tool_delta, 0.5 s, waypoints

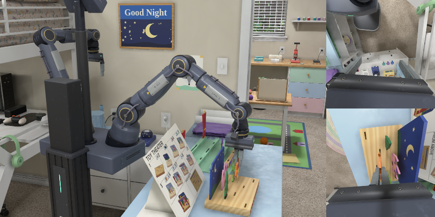R 310 629 1397, -1 100 0, -93 -1 37, 5. L -408 378 2126, 0 100 0, -86 0 52, 110. Base. Camera 789, 0 27 96, 100 0 0

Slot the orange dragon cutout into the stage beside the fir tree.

R519501545500500500495 L499501500 B500500500
